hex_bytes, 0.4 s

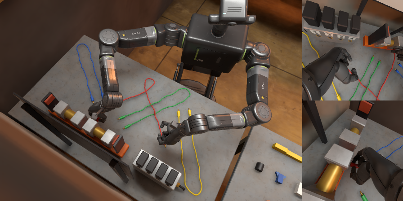R -246 1045 390, -1 94 -35, -84 18 50, 0, tips 12 36 104, 18 58 108, 6 45 62, -10 44 55, -22 42 51. L 60 975 323, -54 60 59, 25 -56 79, 15, tips 17 -26 107, 17 -68 108, 6 -43 74, -10 -40 66, -22 -39 60. Base. Camera 1943, 2 90 44, 100 -2 0

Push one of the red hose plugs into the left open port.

81A7EB80F7D377287EFFF8008008008008008008008008008008008008008008008017F07FF800800800D8D8008008008008008008008008008008008008008008008027FF803
